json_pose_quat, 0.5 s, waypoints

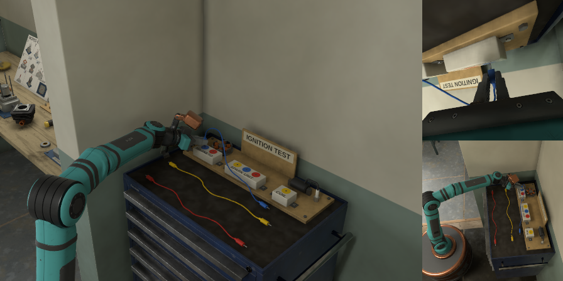R 893 214 79, 88 -29 -37, 31 95 0, 13. Camera -224 -867 991, 63 59 -50, 69 -73 1
{"arm": {"position": [0.893, 0.214, 0.079], "rotation": [0.555, 0.129, 0.817, -0.087], "gripper": 0.013}}

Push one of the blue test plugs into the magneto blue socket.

{"arm": {"position": [0.893, 0.215, 0.060], "rotation": [0.552, 0.129, 0.819, -0.087], "gripper": 0.000}}
